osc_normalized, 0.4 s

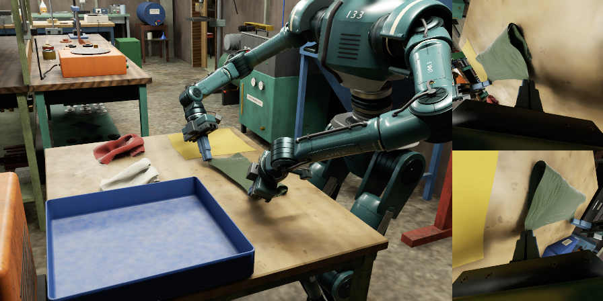R 457 -138 30, -1 67 -74, -50 64 59, 2. L 429 123 31, -1 -67 -74, 51 64 -58, 1. Base. Camera 873 958 518, -37 -85 -37, -92 40 2

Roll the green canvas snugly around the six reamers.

[-0.015, 0.000, -0.037, 0.000, 0.000, 0.000, 1.00, -0.010, 0.000, -0.035, 0.000, 0.000, 0.000, 1.00, 0.000, 0.000, 0.000]
